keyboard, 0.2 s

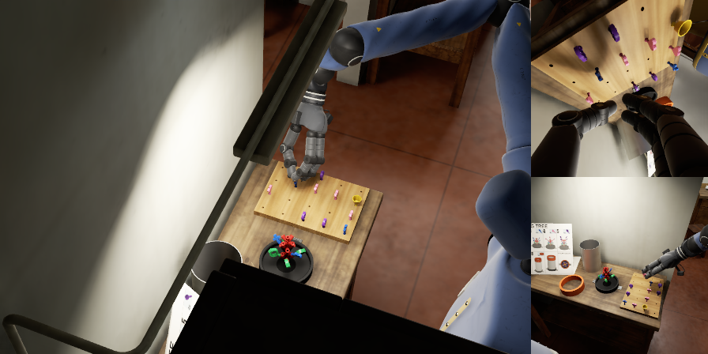R 102 1564 1292, -20 76 -62, 64 -38 -67, 7, tips 0 -15 176, 15 14 178, -15 14 178. Camera 1655, 1 78 63, 100 -2 0

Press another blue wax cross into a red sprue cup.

> a1 f13 w19 k1 e1 l1 x1
